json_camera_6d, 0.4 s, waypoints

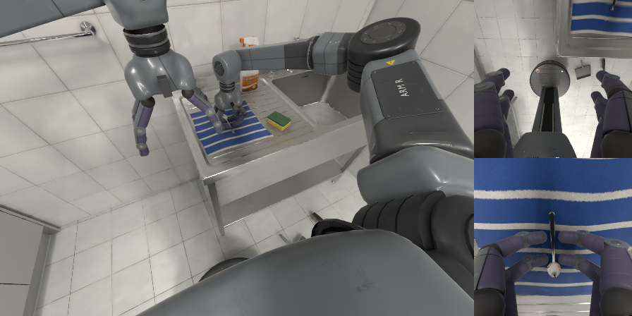R -37 -157 805, 0 62 78, -92 32 -25, 17, tips 22 -18 156, 22 18 156, -22 18 156, -22 -18 156. L -135 -62 412, 0 62 78, 91 -32 26, 151, tips 22 88 176, 22 -88 176, -22 -88 176, -22 88 176. Camera 1439, 0 -62 -78
{"right": {"position": [-0.037, -0.157, 0.805], "rotation": [0.403, 0.715, -0.572, -0.915, 0.316, -0.250], "gripper": 0.017, "thumb": [0.022, -0.018, 0.156], "index": [0.022, 0.018, 0.156], "middle": [-0.022, 0.018, 0.156], "ring": [-0.022, -0.018, 0.156]}, "left": {"position": [-0.135, -0.062, 0.412], "rotation": [-0.411, -0.714, 0.566, 0.911, -0.323, 0.255], "gripper": 0.151, "thumb": [0.022, 0.088, 0.176], "index": [0.022, -0.088, 0.176], "middle": [-0.022, -0.088, 0.176], "ring": [-0.022, 0.088, 0.176]}}

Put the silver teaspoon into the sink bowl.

{"right": {"position": [-0.037, -0.151, 0.813], "rotation": [0.405, 0.716, -0.569, -0.914, 0.317, -0.251], "gripper": 0.017, "thumb": [0.022, -0.018, 0.156], "index": [0.022, 0.018, 0.156], "middle": [-0.022, 0.018, 0.156], "ring": [-0.022, -0.018, 0.156]}, "left": {"position": [-0.134, -0.061, 0.412], "rotation": [-0.411, -0.715, 0.566, 0.911, -0.323, 0.255], "gripper": 0.151, "thumb": [0.022, 0.088, 0.176], "index": [0.022, -0.088, 0.176], "middle": [-0.022, -0.088, 0.176], "ring": [-0.022, 0.088, 0.176]}}
